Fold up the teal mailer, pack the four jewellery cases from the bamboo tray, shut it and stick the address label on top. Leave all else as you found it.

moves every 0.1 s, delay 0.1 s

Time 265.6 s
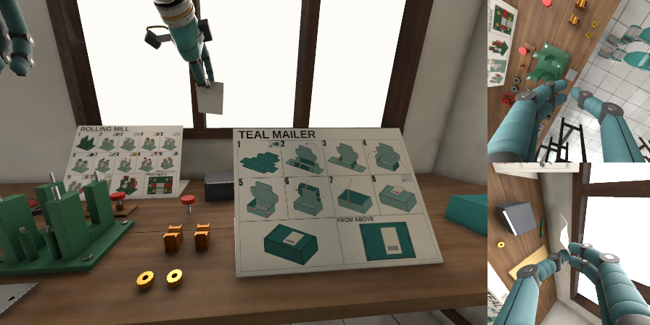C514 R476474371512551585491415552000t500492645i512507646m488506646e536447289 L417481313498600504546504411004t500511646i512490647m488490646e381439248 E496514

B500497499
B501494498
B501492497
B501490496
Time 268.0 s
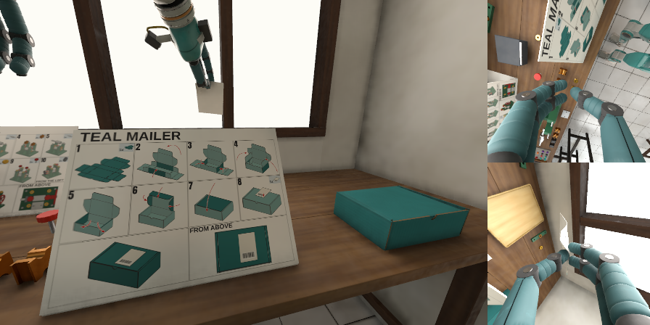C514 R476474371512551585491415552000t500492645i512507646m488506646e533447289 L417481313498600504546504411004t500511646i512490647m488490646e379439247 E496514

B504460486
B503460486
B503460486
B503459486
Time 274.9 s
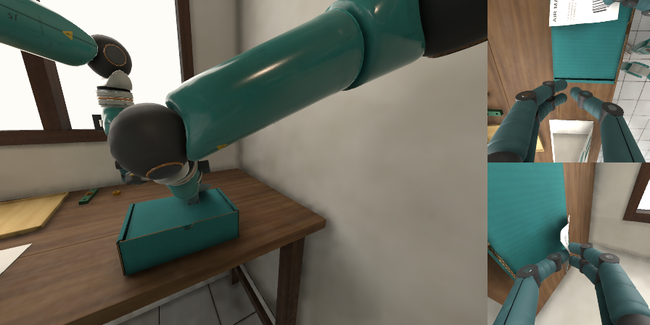C514 R470536345489551585477415548000t500492645i512507647m488506647e544475296 L434531342498600503543504410004t500511646i512490647m488490646e400461275 E496514

R504513491 L525513514
R504513491498500499500 L525512513
R504513492498500499500 L525511512
R503511494498500499500 L525511512
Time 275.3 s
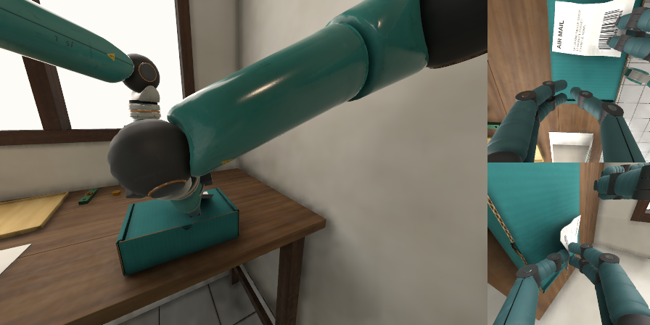C514 R472541342489554583476417551000t500492645i512507647m488506647e544477295 L445537347498600503543503410004t500511646i512490647m488490646e410466281 E496514

R502509495498500499500 L525512512
R501505498 L524514512
L522516510
R500500500 L515517507
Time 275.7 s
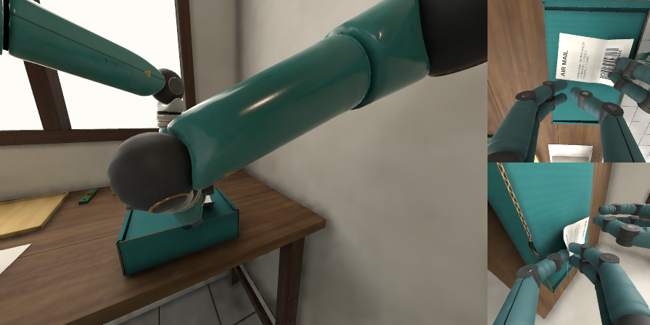C514 R473545339490557582475419553000t500492645i512507647m488506647e545479295 L455542353498600503543503410004t500511646i512490647m488490646e423471286 E496514

L508515504
L503510502
hold
hold
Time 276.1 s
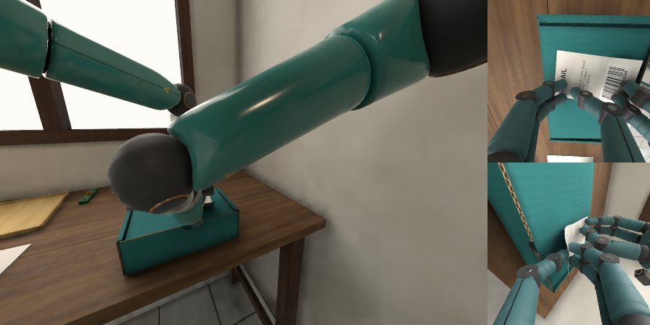C514 R473545339490557582475419553000t500492645i512507647m488506647e545479295 L460548355498600503543503410004t500511646i512490647m488490646e429475287 E496514

hold
hold
Rt500504498 L500502500
Rm500497499
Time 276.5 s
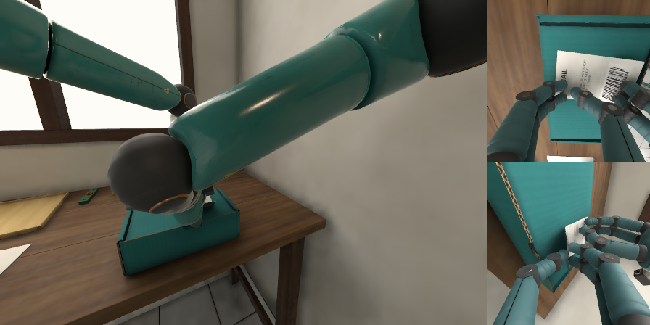C514 R473545339490557582475419553000t500492645i512507646m488506647e545479295 L460548355498600503543503410004t500511646i512490647m488490646e429475287 E496514

Rt500505498 L500503500
Rm500496498 L500503500t500501500
Ri500497499
Rt500506497m500495498 L500504500i500499500
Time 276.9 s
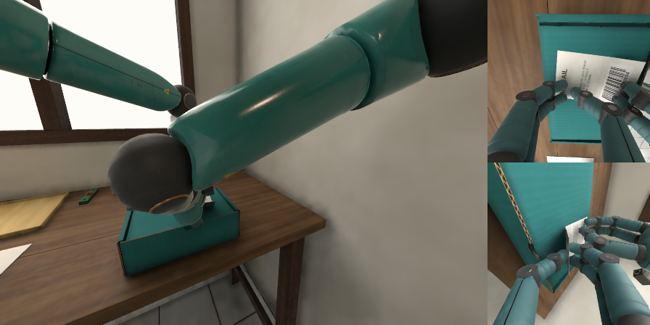C514 R473546340490557582475419553000t500492645i512507646m488506647e545479295 L460549355498600503543503410004t500511645i512490647m488490646e429476287 E496514

hold
Li500499500
hold
Lm500499500
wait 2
R500500502 L500506500
R499501503t500504498i500498499m500496498 L500508499t500501501
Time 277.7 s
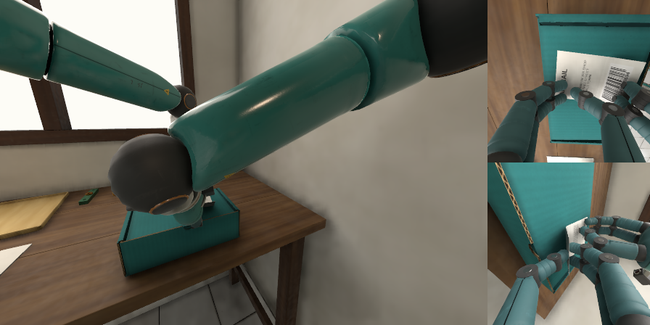C514 R473546340490557582475419553000t500492645i512507646m488506647e545479295 L460549355498600503543503410004t500511645i512490646m488490646e429476287 E496514

Rt500501500i500499500m500499500 L500510499
Rt500499500i500501500m500501500 L500512500t500497499i500503499m500503499
R501501499t500497500i500502500m500502500 Lt500494497i500506498m500506498
R502499497t500496500i500504500m500503500e503502501 Lt500491496i500508497m500508497
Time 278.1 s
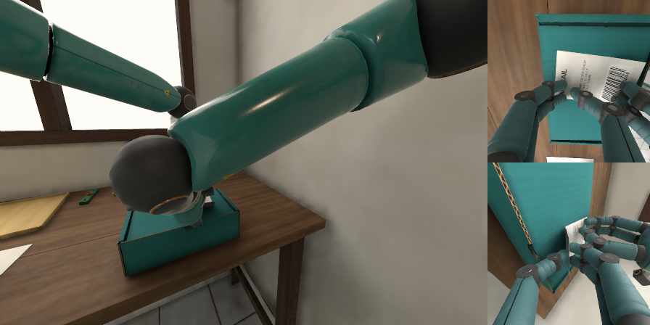C514 R473546340490556582475419553000t500492645i512507647m488507647e544479296 L460549355498600504543504410004t500510645i512490646m488490646e429476287 E496514

R503496495t500496500i500505500m500505500 L500511500500501500500t500490496i500508497m500508497
R505493493t500495500i500505500m500506500
R506492490t500496499
R506493488 Lt500496499i500502500m500502500
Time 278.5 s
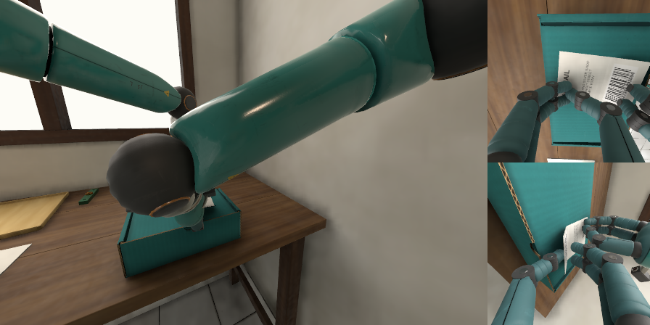C514 R474545338490556582475419553010t500484647i512512647m488511647e546479296 L461549355499600504542504409000t500504641i512497643m488497643e429476287 E496514

R507494484 Lt500497499i500501500m500501500
R508496481t500504497 L496508501t500498500i500500501m500500501
R510498478t500505497 L496506501t500498500i500499501m500499501
R511500478t500506497 L496503501
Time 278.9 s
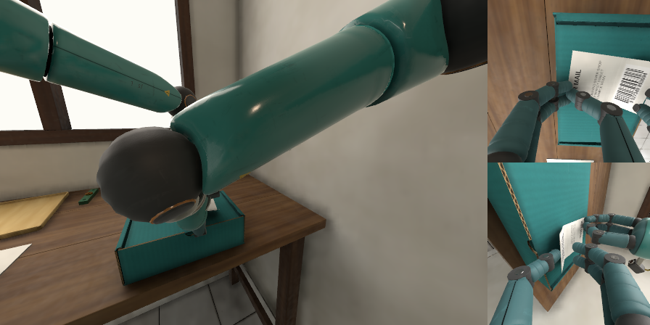C514 R476544333490556582475419552017t500480647i512514647m488514647e548478296 L461549355499600503542503409000t500505641i512497643m488497643e429476287 E496514

R507501485t500505498 L498503500t500507504i500493503m500493503
Rt500504498 Lt500508505
R500499499t500503499 Lt500508504
Lt500506503i500498501m500498501
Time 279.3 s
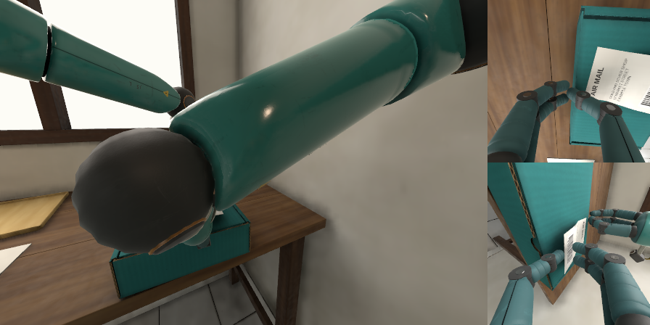C514 R479544327490556582475419553011t500485644i512514647m488514647e549478296 L460550355498600503542504409000t500507644i512492646m488492646e429476287 E496514

Rt500500501 Lt500506502
Lt500506502
Lt500506502
R500502499t500499501 Lt500506502
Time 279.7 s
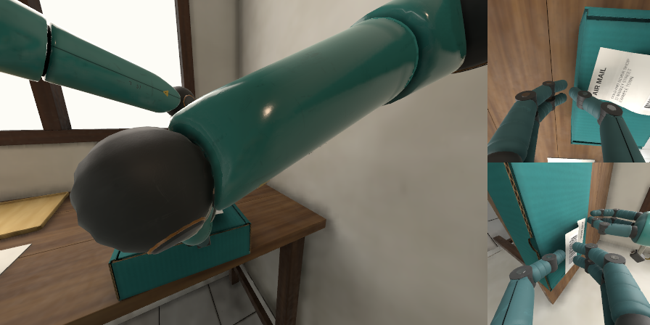C514 R479544327490556582475419553011t500486644i512514647m488514647e549478296 L460549355498600504542504409002t500509645i512490647m488490647e429476287 E496514

Rt500499501 Lt500506502
Rt500499501 Lt500506502
Rt500499501
Lt500506502
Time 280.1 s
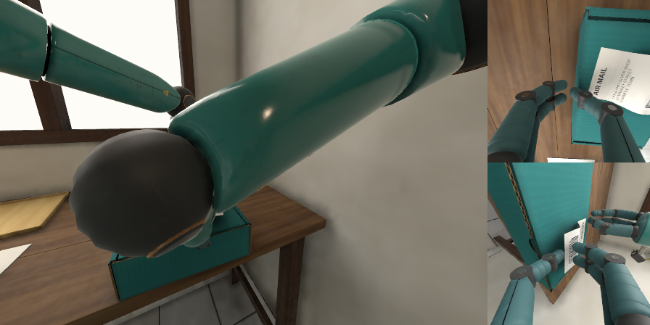C514 R479544326490556582475419553012t500485645i512514647m488514647e549478296 L460549355498600504542504409003t500510645i512490647m488490647e429476287 E496514

L501497499
L501489499t500507502
R499501500 L505484497501501499500
L512488493t500498499
